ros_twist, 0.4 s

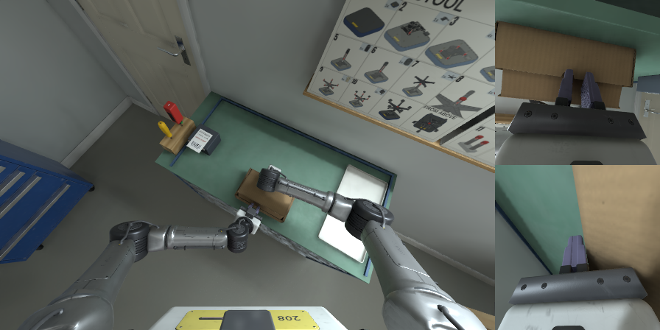R 470 -115 66, 39 -22 -89, -78 43 -45, 0. L 313 -27 83, 62 -34 -71, 49 87 0, 18. Base. Head 0 69. Camera 216 0 853, 36 0 -93, 0 -100 0

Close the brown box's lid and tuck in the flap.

right_twist: {linear: {x: 0.005, y: -0.002, z: 0.013}, angular: {x: -0.27, y: -0.50, z: 0.00}}
right_gripper: {position: 0.000}
left_twist: {linear: {x: -0.060, y: 0.041, z: 0.024}, angular: {x: 0.00, y: 0.00, z: 0.00}}
left_gripper: {position: 0.018}
cmd_vel: {linear: {x: 0.000, y: 0.000}, angular: {z: 0.000}}
head: {pan: 0.00, tilt: 0.00}
